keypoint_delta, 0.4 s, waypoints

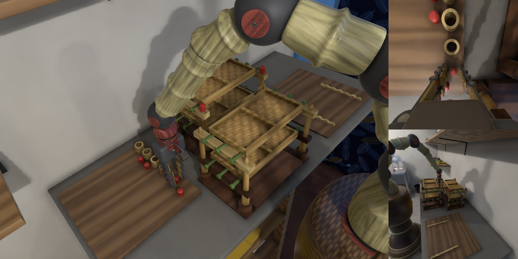R -141 775 631, 0 100 0, 74 0 67, 32. Base. Camera 811, -7 67 74, 100 10 0

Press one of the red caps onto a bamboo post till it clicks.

R500500498518500520481500486 B500500500
